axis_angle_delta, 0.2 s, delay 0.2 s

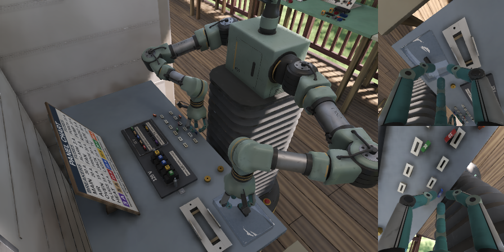R 289 -62 40, 0 0 -100, -100 -10 0, 21, tips 0 -18 147, 16 10 146, -16 9 146. L 403 398 160, 0 0 -100, 100 7 0, 27, tips 0 22 147, 19 -11 147, -19 -11 147. Base. Camera 726 704 901, -33 -64 -69, -89 46 -1

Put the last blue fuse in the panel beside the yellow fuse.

right position: 0.0 -0.1 -1.7; gripper: 2.2; thumb: 0.0 0.0 0.0; index: 0.0 0.0 0.0; middle: 0.0 0.0 0.0
left position: 0.0 0.0 0.0; gripper: 2.7; thumb: 0.0 0.0 0.0; index: 0.0 0.0 0.0; middle: 0.0 0.0 0.0
base: 0.0 0.0 0.0
